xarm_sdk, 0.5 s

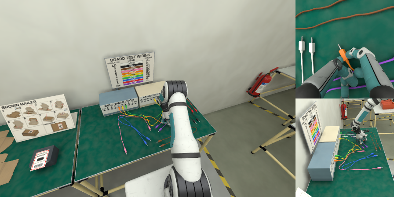R 522 -237 863, -43 -27 -86, 73 46 -50, 39, tips 0 28 100, 13 -1 144, 16 22 109, -16 22 108, -10 -2 142. Base. Camera 22 159 1731, 69 -24 -68, -32 -95 0
arm.set_servo_cartesian([522.1, -237.3, 862.9, -149.7, 0.0, 122.6])
arm.set_gripper_position(211)
arm.move_thumb(0.0, 28.0, 99.8)
arm.move_index(12.8, -0.8, 144.0)
arm.move_middle(16.1, 22.2, 108.6)
arm.move_ring(-16.1, 22.1, 108.2)
arm.move_little(-10.3, -2.1, 142.2)
base.move(0.0, 0.0, 0.0)

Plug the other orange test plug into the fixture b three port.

arm.set_servo_cartesian([537.8, -225.2, 916.0, -152.6, -0.1, 121.1])
arm.set_gripper_position(212)
arm.move_thumb(0.0, 28.5, 99.8)
arm.move_index(0.2, -0.4, 137.0)
arm.move_middle(15.7, 22.2, 109.0)
arm.move_ring(-15.6, 22.2, 107.8)
arm.move_little(0.9, -0.9, 136.0)
